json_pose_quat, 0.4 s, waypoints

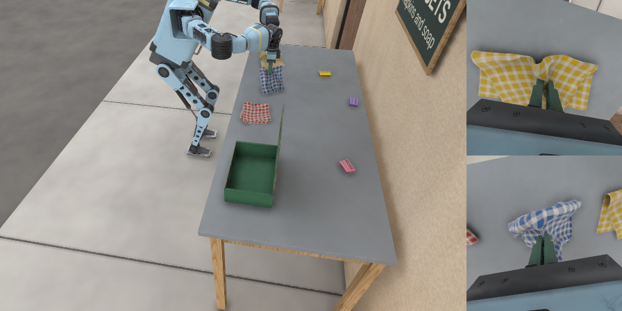R 514 -290 94, 0 1 -100, -6 100 1, 3. L 492 4 31, 0 0 -100, 1 100 0, 9. Base. Camera 545 -1827 973, -11 69 -71, 99 15 0
{"right": {"position": [0.514, -0.290, 0.094], "rotation": [0.000, 0.029, -1.000, -0.005], "gripper": 0.003}, "left": {"position": [0.492, 0.004, 0.031], "rotation": [0.001, -0.007, -1.000, -0.002], "gripper": 0.009}, "base": [0.000, 0.000, 0.000]}

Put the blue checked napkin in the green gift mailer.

{"right": {"gripper": 0.004}, "left": {"position": [0.492, 0.002, 0.018], "rotation": [0.001, -0.007, -1.000, -0.001], "gripper": 0.004}}
